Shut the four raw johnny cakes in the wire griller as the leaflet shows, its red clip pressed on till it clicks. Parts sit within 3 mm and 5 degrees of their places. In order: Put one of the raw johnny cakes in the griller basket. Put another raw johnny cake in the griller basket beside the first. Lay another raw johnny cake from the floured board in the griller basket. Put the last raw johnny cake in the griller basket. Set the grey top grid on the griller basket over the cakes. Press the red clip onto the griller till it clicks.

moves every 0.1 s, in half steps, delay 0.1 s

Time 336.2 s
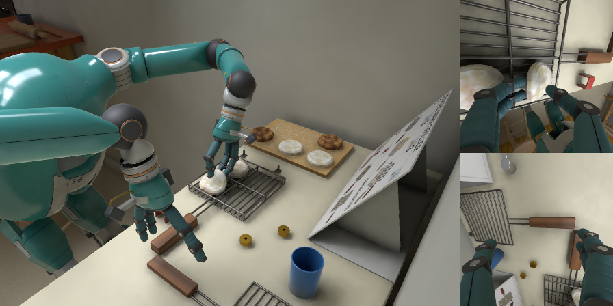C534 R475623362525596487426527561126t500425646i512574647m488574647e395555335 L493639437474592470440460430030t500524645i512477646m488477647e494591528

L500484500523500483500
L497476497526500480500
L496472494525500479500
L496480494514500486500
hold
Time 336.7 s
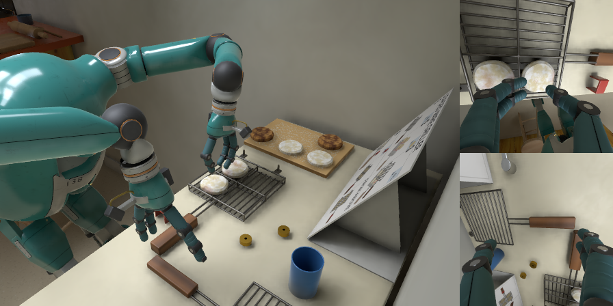C534 R475623362525596487426527561126t500425646i512574647m488574647e395555335 L494633437491599488436485425030t500524645i512477646m488477646e495584519

hold
hold
L496508494505500498500t500501500
L492514487511500493500t500494499i500505499m500505499
L492520482515500488500t500498500i500502500m500502500
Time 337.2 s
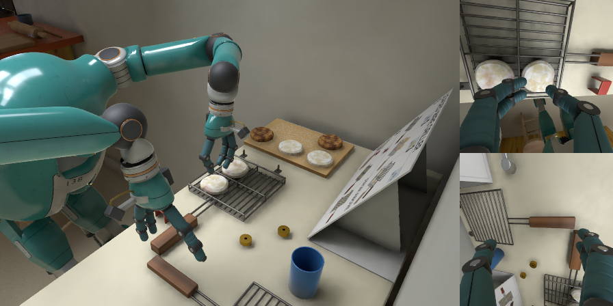C534 R475623362525596487426527561126t500425646i512574647m488574647e395555335 L493635436494600493436490424028t500523645i512477646m488477646e495583515

L491522484513500488500t500490497i500508498m500508498
L493526489509500493500t500501500i500499500m500499500
L495530496t500502501i500499501m500499501
L498524499t500505502
L500514500
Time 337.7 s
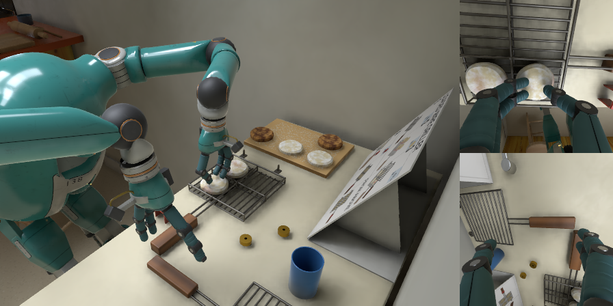C534 R475623362525596487426527561126t500425646i512574647m488574647e395555335 L492641434499600500435500424023t500520645i512480646m488480646e496584509

L500508500
L500508500
L496508499
L493504495
L491502495
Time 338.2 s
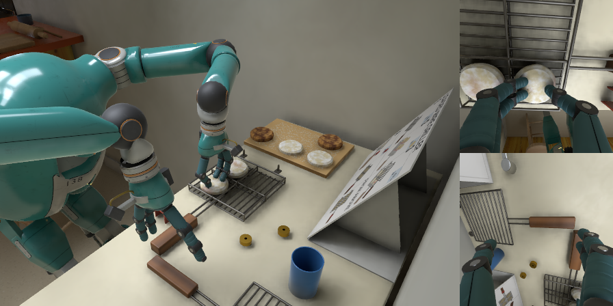C534 R475623362525596487426527561126t500425646i512574647m488574647e395555335 L491643433500600500435499424025t500522645i512479647m488479647e496586509

L493500495
L497494497
L498484499m500500499
L501474503i500501499
L505468504
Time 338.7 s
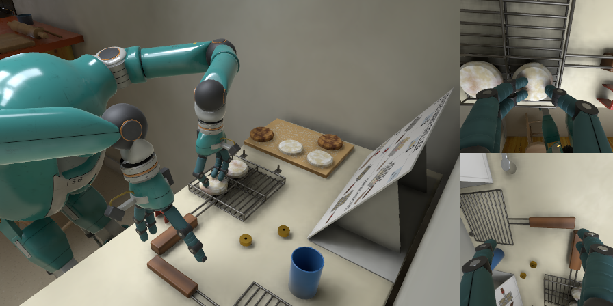C534 R475623362525596487426527561126t500425646i512574647m488574647e395555335 L490641433499600500435499424026t500522645i512479647m488479646e496585508

L508466507497500503500
L507466509494500504500
L504476506
hold
hold
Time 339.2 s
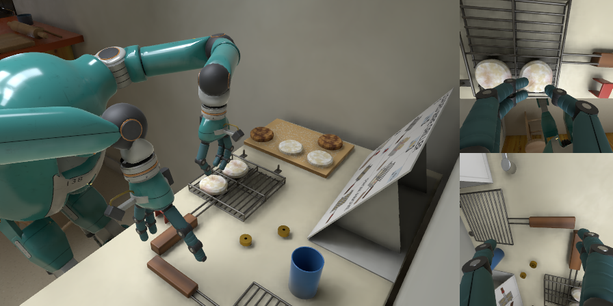C534 R475623362525596487426527561126t500425646i512574647m488574647e395555335 L491633434498600497435496424025t500522645i512480646m488479646e495582511

hold
Re499500502 L517494512499496497500t500505500i500494500m500495500e497490514
L535488526499490496500t500513500i500486500m500487500e495486530
L553482541498486495500t500521500i500479501m500479501
L567480550496482492500t500522500i500477500m500477500
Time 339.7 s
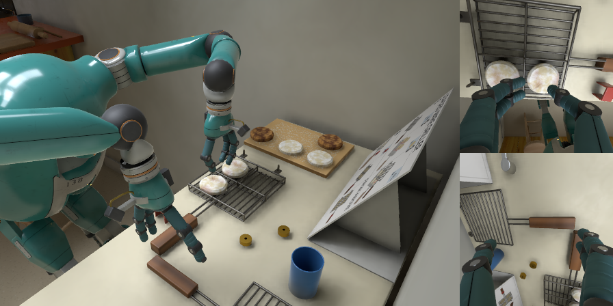C534 R475623362525596487426527561126t500425646i512574647m488574647e395555335 L496631438500600497439497421041t500530646i512472646m488472646e495580513

L575488557496480492500t500516500i500484500m500484500
L576496559497480490500
L579500558497478490500
L579500558495478490500
L579502558495480490500
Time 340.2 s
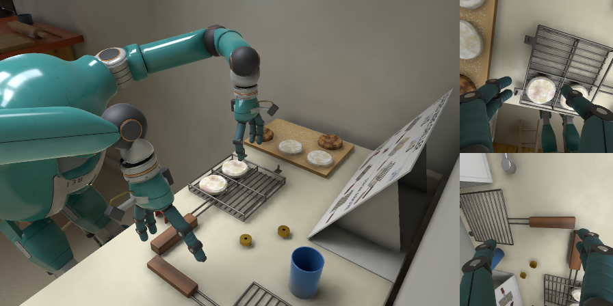C534 R475623362525596487426527561126t500425646i512574647m488574647e395555335 L517629453508599494455498411079t500549646i512453646m488453646e492580527

L578502560497480490500
L579506558497478490500e490500528
L576510555497480490500e491502524
L573516556497480490500e493504521
L566520552497482490500
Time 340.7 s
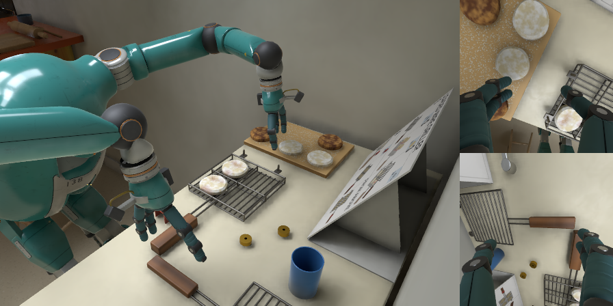C534 R475623362525596487426527561126t500425646i512574647m488574647e395555335 L538630468518598492472497404079t500549646i512453646m488453646e490581536

L553518541496486492500
L537510526498490495500
L520506516
L505502504501498498500
hold
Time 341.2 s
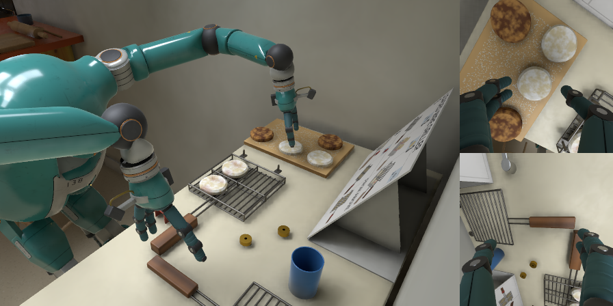C534 R475623362525596487426527561126t500425646i512574647m488574647e395555335 L549634476523597492482497402079t500549646i512453646m488453646e489582539

hold
L502510501502500505500
L503522499507498511500
L503532499510498514500
L503534499509500512500
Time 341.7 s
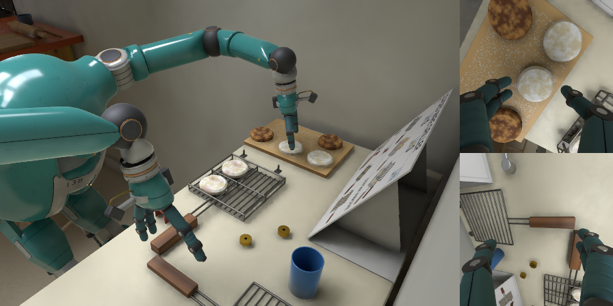C534 R475623362525596487426527561126t500425646i512574647m488574647e395555335 L549638476517598497483500401079t500549646i512453646m488453646e491584535

L500536500506500506500
L500532500
L500518500
hold
hold
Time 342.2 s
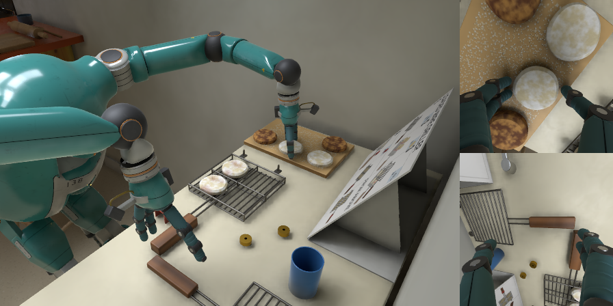C534 R475623362525596487426527561126t500425646i512574647m488574647e395555335 L549644476514599500483502401079t500549646i512453646m488452646e492586533

hold
Lt500494500i500505500m500506500
hold
Li500505500
Li500503500
Lt500499500i500501500m500502501
Li500501500
L503502510
L506504525m500502500
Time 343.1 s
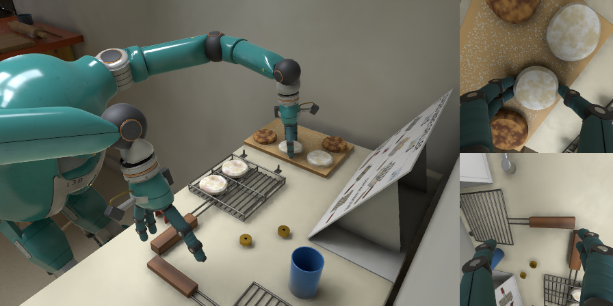C534 R475623362525596487426527561126t500425646i512574647m488574647e395555335 L549644476514599500483502401070t500544646i512457646m488456646e492586533

L508504543498494499500t500499500i500501500m500501500
L506504553498484499500i500502500
L506504553500480500500t500498500m500499501
L504504548499478502500
L501504543499476502500
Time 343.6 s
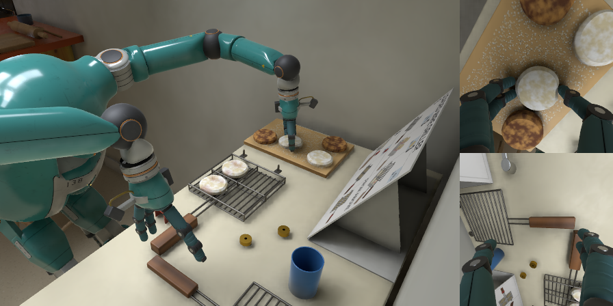C534 R474623362525596487426527561126t500425646i512574647m488574647e395555335 L550644486514599501492502400067t500544646i512459646m488461646e489586539

L499504538500476500500t500498500i500501500m500498500
L498504535500478500500
L497504533500478500500t500498500i500501500m500498500
L495502530500476500500i500501500
L494502528500476500500t500498500
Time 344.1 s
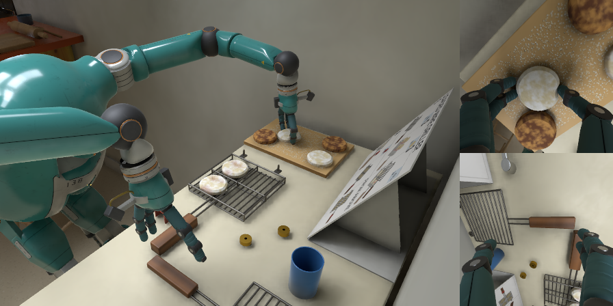C534 R475623362525596487426527561126t500425646i512574647m488574647e395556335 L550644496514599504513502401064t500543646i512460647m488462646e487585544

L494502528500478500500i500501500
L492502527500478500500m500499501
L491502524500478500500t500498500i500501500
L492502523500476500500e491492512
L492502523498476499500i500501500e491492514
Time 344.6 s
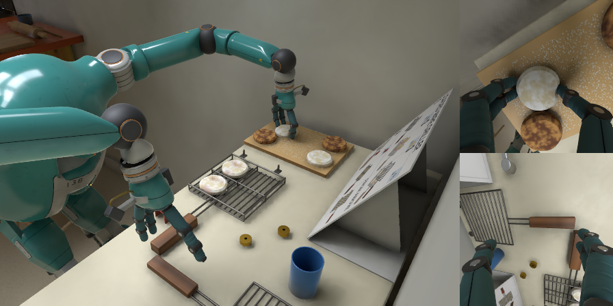C534 R475623362525596487426527561126t500425646i512574647m488574647e395555335 L549644502513599507533502406063t500542646i512461647m488462646e485584548

L490502522498478499500t500498500e491492514
L490504522500478500500i500501500
L488504521500478500500m500499500
L486504521500478500500i500501500
L486502521500478500500t500498500
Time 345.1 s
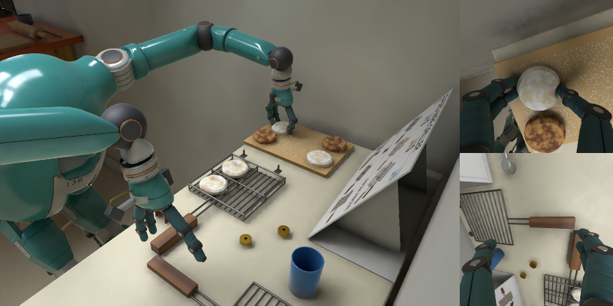C534 R475623362525596487426527561126t500425646i512574647m488574647e395555335 L546644508511599509554502416061t500541646i512461647m488464646e482582552

L484502520500476500500i500501500
L484502520500476500500
L484502520500478500500
L483502517500480500500i500501500
L484502515500482500500
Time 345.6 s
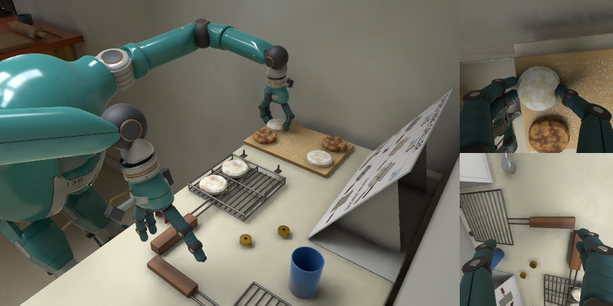C534 R475623362525596487426527561126t500425646i512574647m488574647e395555335 L542644514509599511570501429062t500541646i512462647m488462646e479581556

L489502513499484502500
L492502510499490502500
hold
hold
hold
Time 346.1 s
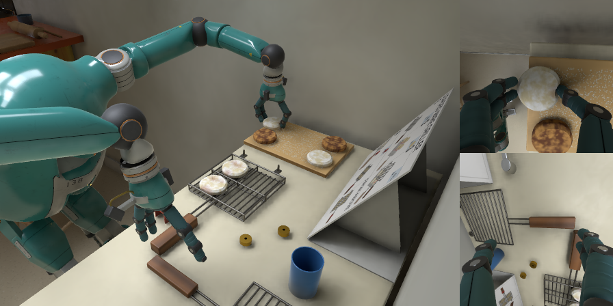C534 R475623362525596487426527561126t500425646i512574647m488574647e395555335 L539644516508599511577501436062t500541646i512462647m488462646e477581557

L497500503
L494500506
L494502504
hold
hold
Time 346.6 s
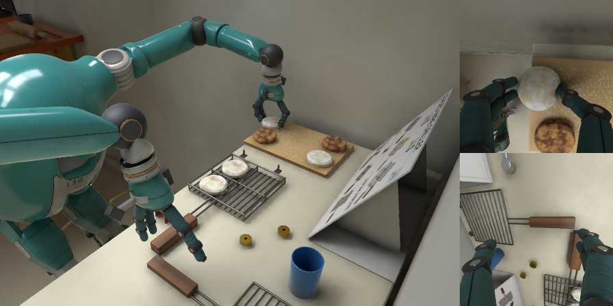C534 R475623362525596487426527561126t500425646i512574647m488574647e395555335 L538644517508599511577501436062t500541646i512462647m488462646e476581558

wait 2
Lt500501500i500498500m500498500
Lt500505500i500493500m500493501
Lt500508500i500490500m500491500
Lm500492500
Lt500506500
Lt500505500
hold
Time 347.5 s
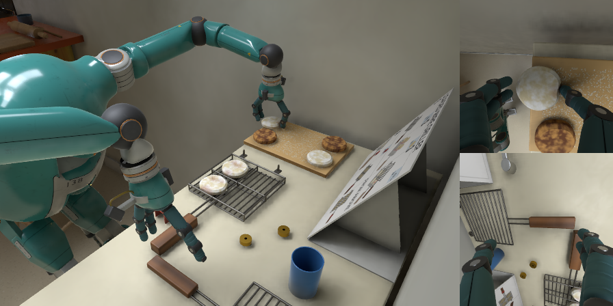C534 R475623362525596487426527561126t500425646i512574647m488574647e395555335 L538644517508599511577501436078t500549646i512453647m488453647e476581558

Li500499500
L500500500495500496500
L499500502488500491500t500501499
L496500505480502484500t500499500
L494502504474504482500t500498500
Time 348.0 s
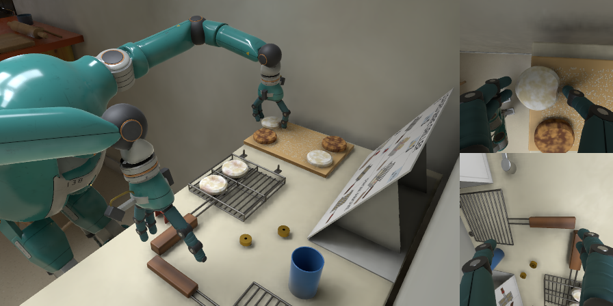C534 R475623362525596487426527561126t500425646i512574647m488574647e395555335 L538644517512599505576494436082t500551645i512452647m488452647e472580562

L497500503473504482500
L501500503471502479500
L501502503471502479500t500499500
L501502503471502481500
L501500503474500482500
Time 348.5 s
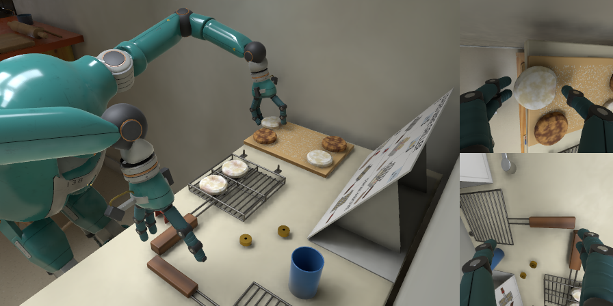C534 R475623362525596487426527561126t500425646i512574647m488574647e395555335 L538645517530593480571464439080t500550646i512452647m488452647e460575571

L502498501481500482500
L503498497485500484500
L506498496488500487500
L506496496488500487500
L506494496488500487500
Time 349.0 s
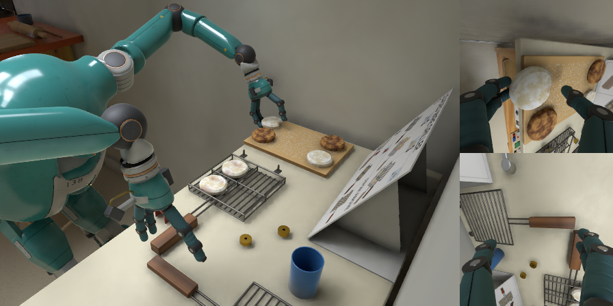C534 R475623362525596487426527561126t500425646i512574647m488574647e395555335 L539644516542584466565446446080t500549646i512452647m488452647e454573574

L506494496490500488500
L503494497491500488500
L503484499
L503472499
L503468497
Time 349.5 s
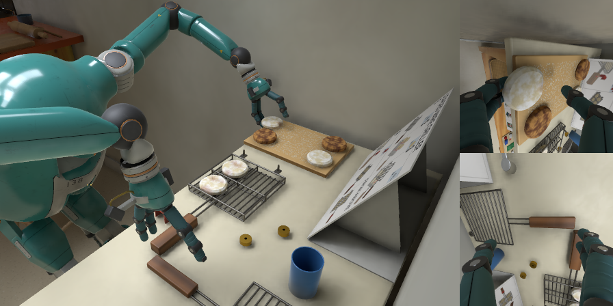C534 R475623362525596487426527561126t500425646i512574647m488574647e395555335 L541641515550576459559436451080t500549646i512452647m488452646e451572575

L503472497
L503482499
L500492500
hold
hold
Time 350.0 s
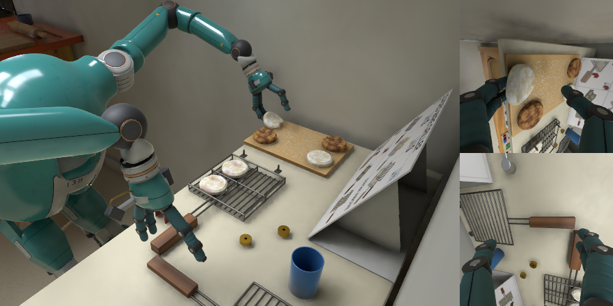C534 R475623362525596487426527561126t500425646i512574647m488574647e395555335 L541636515550577459559436451080t500549646i512452647m488452647e450571576

L503492499504502506500t500496500i500504500m500504500
L505484498510500512500t500488500i500512500m500512500
L506482494514500516500m500512500
L507486492515500518500t500491500i500512500m500512500
L510490491515500518500t500489500i500512500m500512500
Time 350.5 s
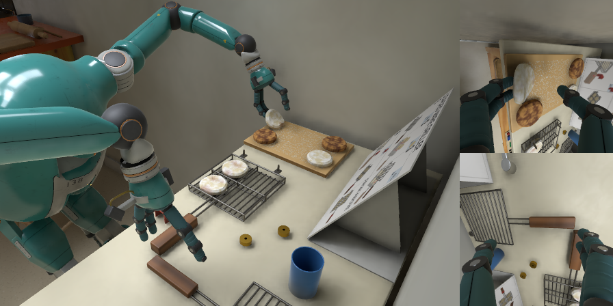C534 R475623362525596487426527561126t500425646i512574647m488574647e395555335 L542634514544582464563443447063t500541646i512460647m488460647e453572574

L512492490515500518500t500489500i500512500m500512500
L510494489515500518500t500488500i500512500m500512500
L510498491515500518500t500498500i500502500m500502500
L508504495514500516500t500498499i500502499m500502499
L506508494512500515500t500499500i500501500m500501500
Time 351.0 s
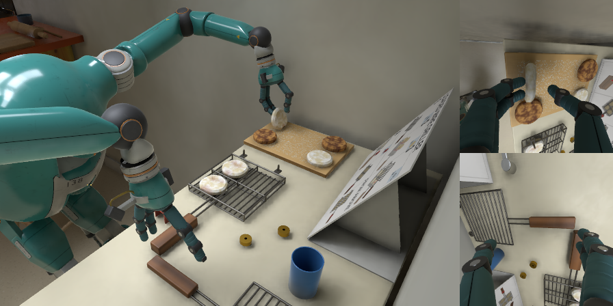C534 R475623362525596487426527561126t500425646i512574647m488574647e395555335 L544632512527593477572464440036t500527646i512474647m488474647e467577567

L506514494509500512500t500497500i500503500m500503500
L506520494507500509500t500497500m500502500
L506522496t500497500i500503500m500503500e513502488
L503522497m500501500
L503512499m500501500
